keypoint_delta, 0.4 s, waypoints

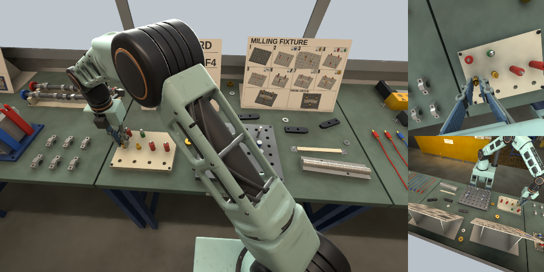R -304 568 437, 0 100 1, 100 0 -7, 17. Base. Camera 625, 0 77 63, 100 0 0

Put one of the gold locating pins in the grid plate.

R536430502511500503490500497 B500500500
